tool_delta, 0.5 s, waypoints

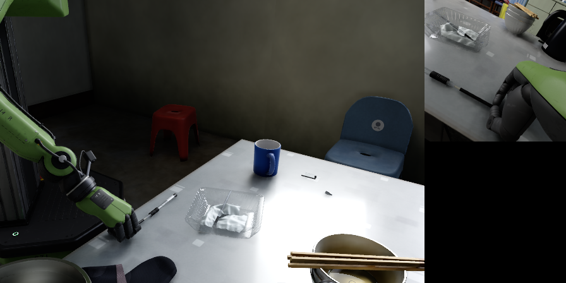R -184 526 676, 16 97 17, 90 -7 -44, 0, tips 18 36 107, 19 52 108, 7 44 67, -10 41 60. Camera 973, 1 39 92, 100 -3 0

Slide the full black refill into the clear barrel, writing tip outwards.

R528505507499499497501t500503499i501496498m500500499r500500500
